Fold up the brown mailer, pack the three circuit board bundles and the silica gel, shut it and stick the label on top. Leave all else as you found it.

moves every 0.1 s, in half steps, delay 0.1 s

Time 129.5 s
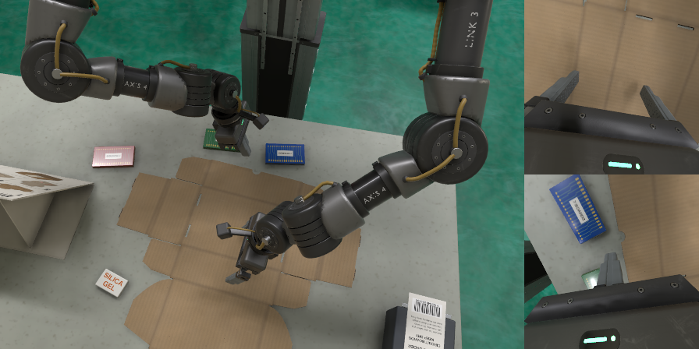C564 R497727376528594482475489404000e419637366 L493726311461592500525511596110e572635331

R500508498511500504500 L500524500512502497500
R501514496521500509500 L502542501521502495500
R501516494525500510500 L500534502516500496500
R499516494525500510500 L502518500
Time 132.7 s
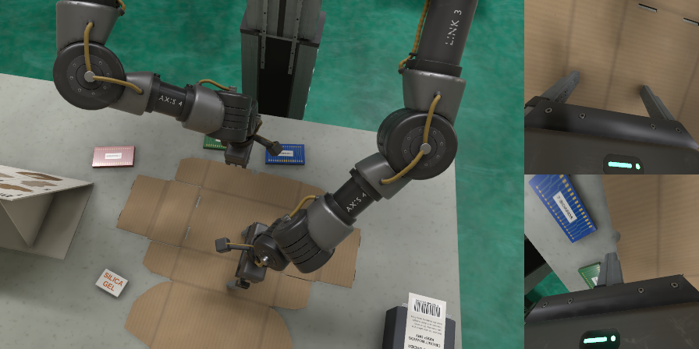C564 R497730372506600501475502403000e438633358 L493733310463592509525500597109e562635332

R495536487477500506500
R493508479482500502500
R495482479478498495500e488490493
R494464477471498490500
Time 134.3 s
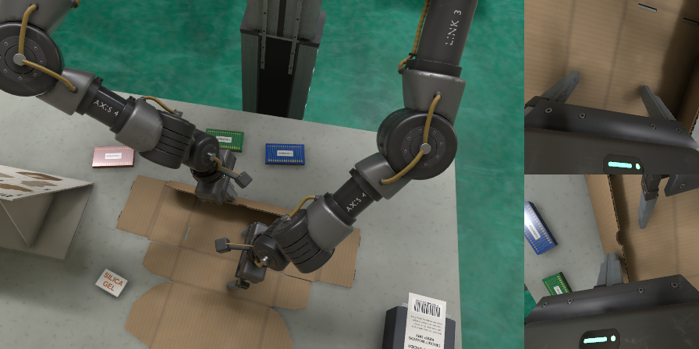C564 R490723344531595495475503403000e417621355 L493733310463592509525500597109e562635332

hold
hold
R499492539497502503520
R499486589495502503540
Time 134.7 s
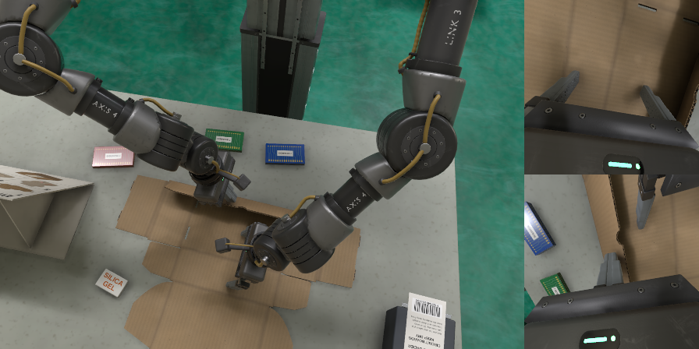C564 R489723344531595494475502403000e417621355 L493733310463592509525500597109e562635332

R478494616496500501540e457520535
R454504616498500500540e441520545
R429510599500500500536e421516558
R410514581e402514579
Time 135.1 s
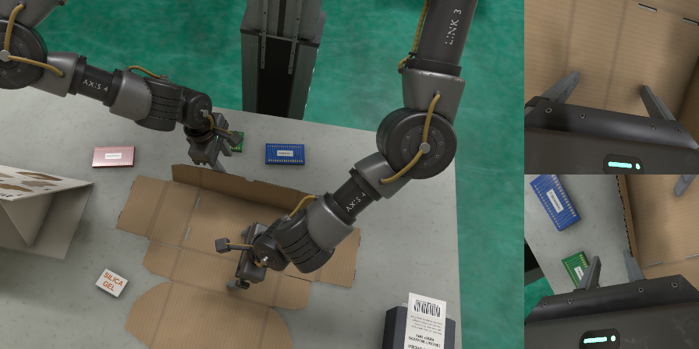C564 R483722368529595492474499403048e408625362 L493733310463592509525500597109e561635332

R409512548e403504583
R416510518
R437506460
R456502412
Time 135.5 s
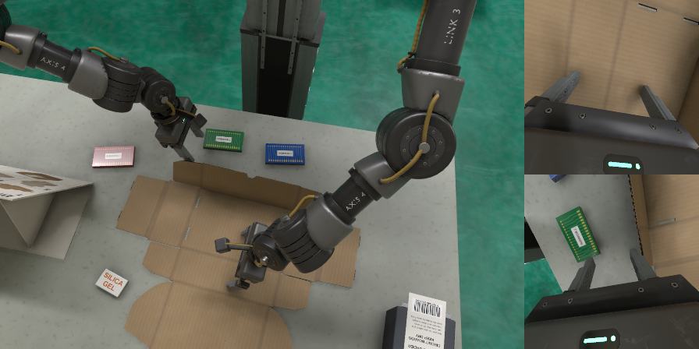C564 R464724376529595492474500403062e389626377 L493733310463593509525500597109e562635332

R482500408
R504500431e522484464
R523500449
R533500457
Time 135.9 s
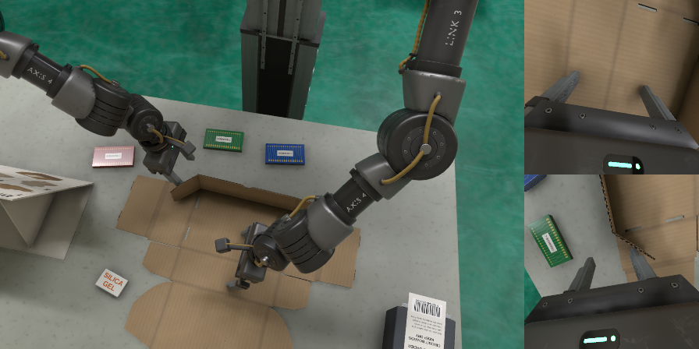C564 R462724359530595492475500403062e389621372 L493733310463592509525500597109e562635332

R543502457
R548500458500500500488
R547500474
R541500490500500498468
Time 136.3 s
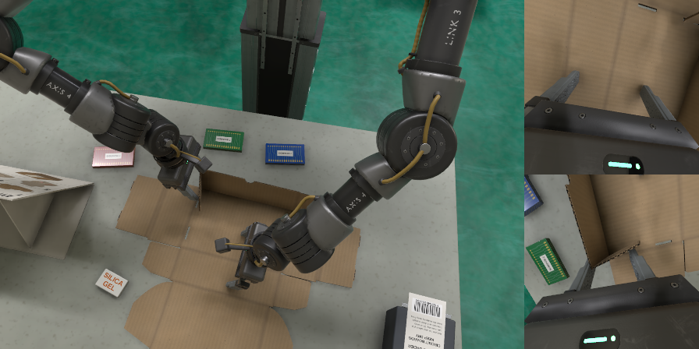C564 R472724351529595492475500403050e400622365 L493733310463592509525500597109e562635332

R528502495
R513502493500500500473
R506502501e509498494
R504500507500500500493e501498498
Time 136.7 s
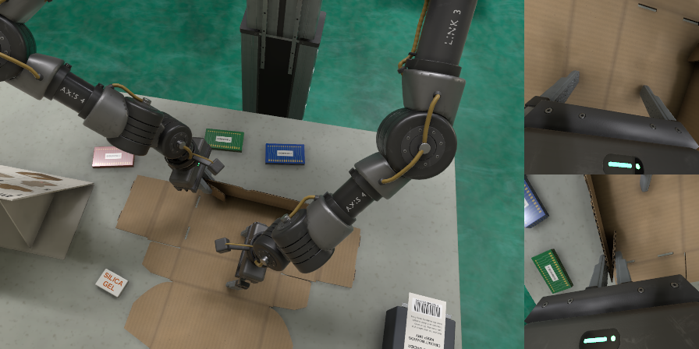C564 R476724351530595493475500403010e403623364 L493733310463593509525500597109e562635332

R504500509498500500495
R504500507
hold
hold
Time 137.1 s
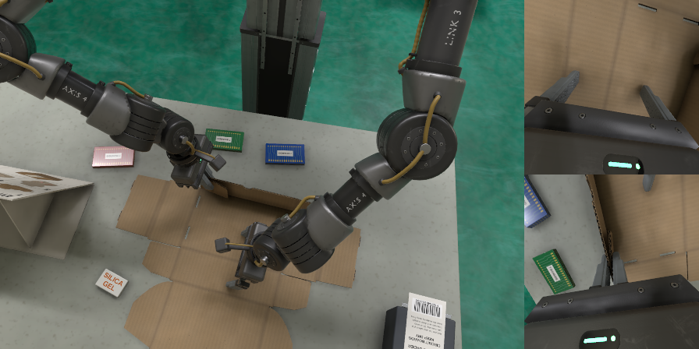C564 R477724353529595491474498403007e403623364 L493733310463593509525500597109e562635332

hold
R500494502505498497515
R496482501
R484442504505498497500
R472412503504502499500e458438489
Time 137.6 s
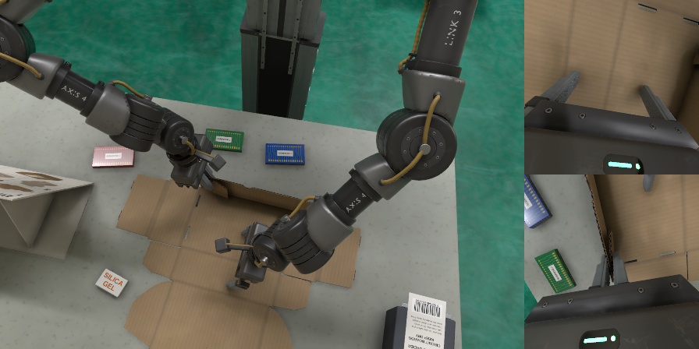C564 R477722353530595492474500403015e402623363 L493733310463592510525500597109e562635332

R458438487505518503500e466448494
R446480470508536506478e476472502
R432498455509554510500e479484507
R422502447509564512500e483486506
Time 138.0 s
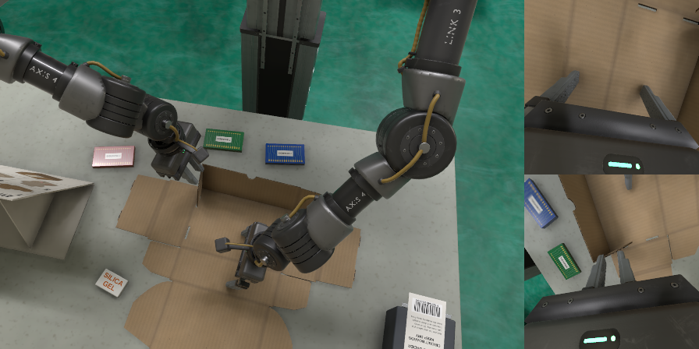C564 R468710351527596491462502408021e395613362 L493733310463592509525500597109e562635332

R421508445511566512500e488488503
R424516442511566512500e503494495
R432526438510566514500
R442536436510566514500
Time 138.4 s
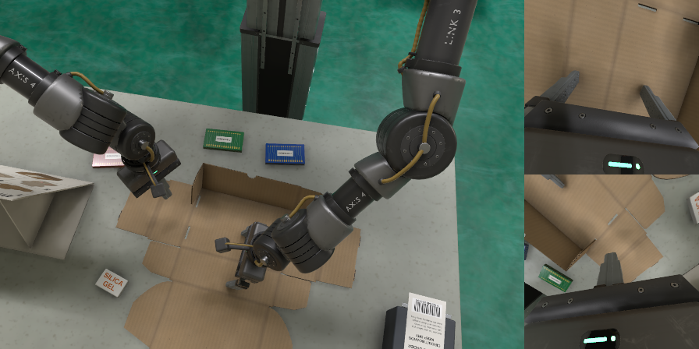C564 R450712337511599489419502442000e394611362 L493733310463593509525500597109e562635332

R452548435510566514500
R460556437510564514500
R465560438510564514500
R470560441509564512500
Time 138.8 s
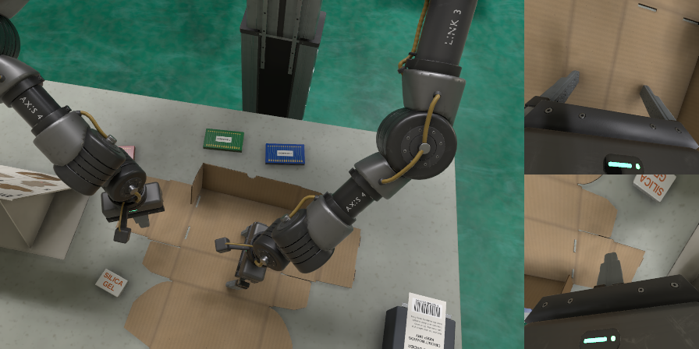C564 R441721325498600493402497482000e402616359 L493733310463593509525500597109e562635332

R476552450507554511500
R483540463506542509500
R491522478503524505500
hold
